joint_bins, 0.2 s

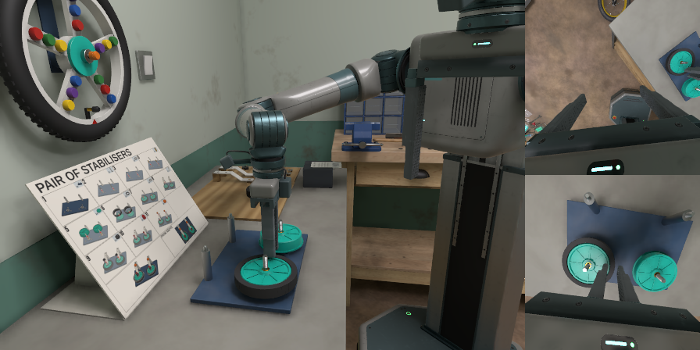R joints 74 21 -79 91 75 -95 112, 627 -62 67, 0 0 -100, -70 -72 0, 22. L joints 107 52 -89 107 104 -100 71, 563 301 304, 0 0 -100, 26 -97 0, 128. Torso joints 678. Base. Camera 978 519 442, -48 -83 -29, -86 51 -4

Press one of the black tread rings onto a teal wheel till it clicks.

135 120 132 118 133 122 125 45 128 128 128 128 128 128 128 255 128 128 128 128
